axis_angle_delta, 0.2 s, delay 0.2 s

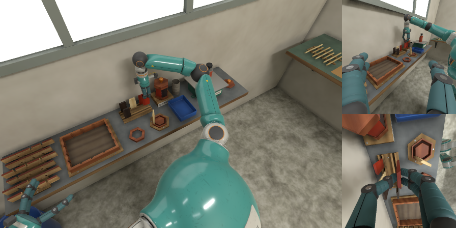R 554 -265 170, 1 0 -100, -91 41 -1, 1, tips 0 -10 145, 12 9 146, -12 9 146. L 421 333 251, 34 -94 -7, -94 -34 -4, 126, tips 0 75 145, 12 -74 147, -12 -74 147. Base. Camera -31 224 937, 39 -48 -78, -78 -63 0

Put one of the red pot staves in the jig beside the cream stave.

right position: -6.5 4.0 5.0; rotation: 0.05 0.07 -1.00 18.3; gripper: 0.0; thumb: 0.0 3.0 -1.9; index: 0.0 -2.5 -1.3; middle: 0.0 -2.5 -1.3
left position: 0.0 0.0 0.0
base: 0.0 0.0 0.0
